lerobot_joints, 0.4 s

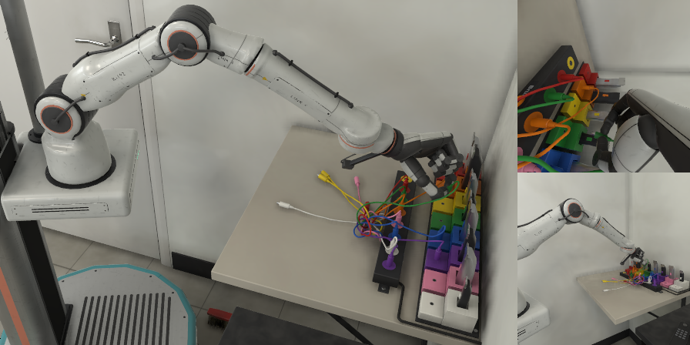R joints 13 50 72 -67 -17 7, 947 -175 117, 60 -51 -62, 69 72 8, 0, tips 26 52 155, 27 78 157, 9 64 89, -14 61 79, -31 60 72. Torso joints 525. Base. Camera 391 -1119 919, 8 79 -61, 100 -9 2
{"j1.pos": 13.2, "j2.pos": 50.0, "j3.pos": 72.0, "j4.pos": -67.0, "j5.pos": -16.6, "j6.pos": 6.7, "grip.pos": 0, "thumb_x.pos": 25.6, "thumb_y.pos": 51.8, "thumb_z.pos": 154.8, "index_x.pos": 27.1, "index_y.pos": 77.5, "index_z.pos": 156.8, "middle_x.pos": 9.5, "middle_y.pos": 64.5, "middle_z.pos": 88.5, "ring_x.pos": -14.3, "ring_y.pos": 61.4, "ring_z.pos": 79.2, "little_x.pos": -31.2, "little_y.pos": 59.8, "little_z.pos": 71.9, "t1.pos": 524.7, "forward.pos": 0.0, "left.pos": 0.0, "turn_left.pos": 0.0}

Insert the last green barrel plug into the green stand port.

{"j1.pos": 15.0, "j2.pos": 55.3, "j3.pos": 68.1, "j4.pos": -67.4, "j5.pos": -22.9, "j6.pos": 5.9, "grip.pos": 0, "thumb_x.pos": 26.0, "thumb_y.pos": 63.2, "thumb_z.pos": 149.8, "index_x.pos": 28.6, "index_y.pos": 66.5, "index_z.pos": 151.3, "middle_x.pos": 9.5, "middle_y.pos": 63.7, "middle_z.pos": 89.2, "ring_x.pos": -14.5, "ring_y.pos": 61.9, "ring_z.pos": 78.9, "little_x.pos": -30.4, "little_y.pos": 59.4, "little_z.pos": 72.3, "t1.pos": 524.8, "forward.pos": 0.0, "left.pos": 0.0, "turn_left.pos": 0.0}
